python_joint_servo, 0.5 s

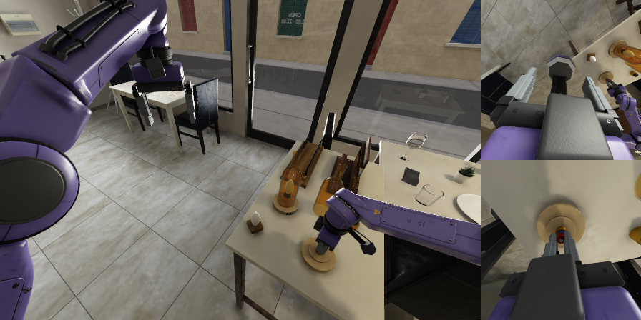R joints 132 83 34 130 57 91 158, 373 -323 69, 0 0 -100, 64 -77 0, 16. L joints 136 -8 27 27 40 -140 74, 578 90 456, 0 0 -100, 0 -100 0, 94. Torso joints 788. Base. Camera 135 -14 656, 77 -12 -62, -16 -99 0
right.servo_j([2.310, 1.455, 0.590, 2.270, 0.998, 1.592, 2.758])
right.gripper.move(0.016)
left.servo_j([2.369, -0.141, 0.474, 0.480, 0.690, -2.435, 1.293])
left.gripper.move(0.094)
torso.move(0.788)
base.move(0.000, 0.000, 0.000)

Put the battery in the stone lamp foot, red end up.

right.servo_j([2.282, 1.439, 0.581, 2.263, 0.999, 1.546, 2.785])
right.gripper.move(0.000)
left.servo_j([2.367, -0.142, 0.474, 0.476, 0.692, -2.438, 1.295])
base.move(0.000, 0.000, 0.001)
